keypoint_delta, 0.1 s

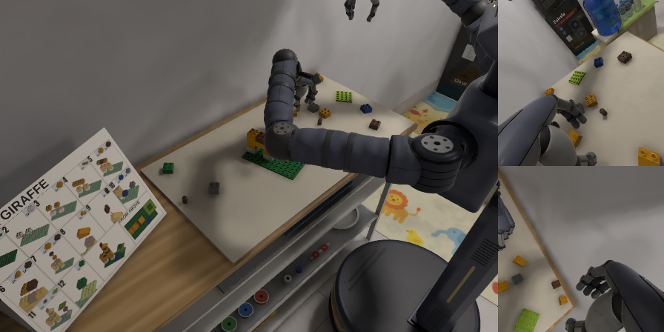R 380 558 1304, 0 100 0, -94 0 33, 44, tips 15 17 124, 21 76 125, 4 76 125, -12 77 122, -28 79 109. L 186 766 1088, 0 100 -1, -67 -1 -74, 44, tips 15 -17 124, 24 -76 125, 6 -77 126, -10 -40 66, -21 -39 59. Camera 889, 0 70 72, 100 0 0

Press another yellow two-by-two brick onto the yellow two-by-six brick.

R500500500496501502505501499t500500500i500500500m500500500r500500500l500500500 L547517542501500506499500495t499500500i500501500m500500500r500500500l500500500
